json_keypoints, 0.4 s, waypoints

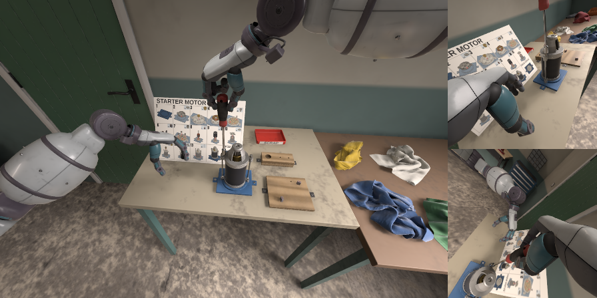R 646 52 373, 19 -2 -98, 14 99 1, 11, tips 24 37 152, 24 82 154, 9 55 79. L 618 244 127, -18 -25 -95, -81 58 0, 84, tips 22 -6 153, 34 -110 155, 9 -110 154. Base. Camera 205 8 610, 73 7 -69, 9 -100 0
{"right": {"points": [622.7, 53.3, 490.5, 643.4, 36.0, 372.5, 647.9, 67.0, 372.9], "thumb": [23.9, 36.8, 152.5], "index": [24.3, 81.7, 154.5], "middle": [8.9, 55.3, 78.5]}, "left": {"points": [639.4, 274.1, 240.9, 575.5, 274.4, 126.7, 660.1, 213.8, 126.7], "thumb": [21.6, -5.9, 153.3], "index": [33.5, -110.2, 154.7], "middle": [8.8, -110.4, 154.3]}, "base": [0.0, 0.0, 0.000]}

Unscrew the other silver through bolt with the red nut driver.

{"right": {"points": [624.9, 40.1, 488.8, 648.1, 42.6, 370.7, 638.3, 60.4, 370.9], "thumb": [26.9, 77.8, 134.5], "index": [31.1, 40.0, 135.1], "middle": [8.8, 55.3, 79.0]}, "left": {"points": [640.0, 274.2, 240.5, 575.8, 274.6, 126.4, 660.8, 213.7, 126.3], "thumb": [21.7, -5.5, 153.3], "index": [33.7, -110.0, 154.6], "middle": [8.8, -110.7, 154.4]}, "base": [0.1, 0.1, 0.000]}
